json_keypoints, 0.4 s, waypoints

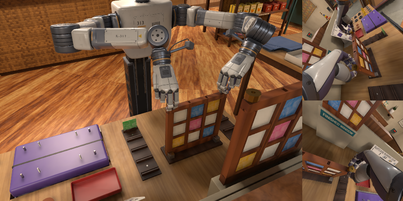R 631 -129 275, 0 0 -100, 98 -20 0, 14, tips 16 31 124, 25 60 125, 5 60 125, -10 43 56, -22 42 50. L 635 104 276, 1 -1 -100, -26 97 -1, 11, tips 13 -34 124, 23 -64 126, 5 -55 124, -10 -43 56, -22 -42 51. Base. Camera 1135 -393 719, -74 29 -60, 38 92 -3
{"right": {"points": [630.8, -128.9, 394.6, 613.9, -125.4, 274.6, 647.4, -132.4, 274.5], "thumb": [16.0, 30.6, 124.4], "index": [24.7, 59.9, 124.9], "middle": [5.0, 59.6, 124.8], "ring": [-10.4, 42.8, 56.1], "little": [-22.0, 41.8, 50.5]}, "left": {"points": [633.5, 105.0, 395.8, 630.8, 118.9, 275.6, 638.9, 88.7, 276.0], "thumb": [13.3, -33.6, 123.6], "index": [23.1, -64.3, 125.6], "middle": [5.0, -55.4, 124.1], "ring": [-9.9, -42.9, 56.2], "little": [-21.9, -41.5, 51.2]}, "base": [0.0, 0.0, 0.000]}

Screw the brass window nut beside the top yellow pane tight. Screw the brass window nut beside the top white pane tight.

{"right": {"points": [629.3, -129.8, 396.4, 604.7, -124.7, 276.4, 653.5, -135.0, 276.3], "thumb": [15.1, 20.4, 124.7], "index": [25.3, 71.0, 125.3], "middle": [5.0, 71.4, 125.2], "ring": [-10.4, 41.8, 58.1], "little": [-22.0, 40.8, 51.5]}, "left": {"points": [629.5, 101.8, 395.6, 623.6, 124.9, 275.5, 636.5, 77.9, 275.7], "thumb": [13.8, -21.5, 123.9], "index": [23.4, -76.1, 125.9], "middle": [4.7, -69.8, 125.3], "ring": [-9.9, -41.9, 58.2], "little": [-21.2, -40.8, 51.3]}, "base": [-0.1, 0.0, 0.000]}
